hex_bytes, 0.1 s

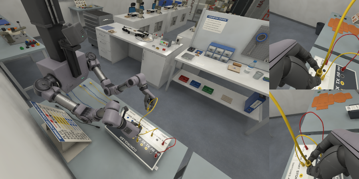R 69 682 390, 40 71 58, 67 21 -72, 1, tips 13 34 125, 21 56 127, 5 44 66, -12 42 59, -27 39 54. L 141 681 536, -16 71 -69, -99 -13 9, 1, tips 13 -35 124, 21 -58 126, 5 -45 66, -12 -41 59, -27 -39 53. Base. Camera 936, 4 68 73, 100 -6 0

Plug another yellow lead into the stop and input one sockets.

800800800800800800FFF800800800800800800800800800800800800800800800800800800800800800FFF800800800800800800800800800800800800800800800800800800
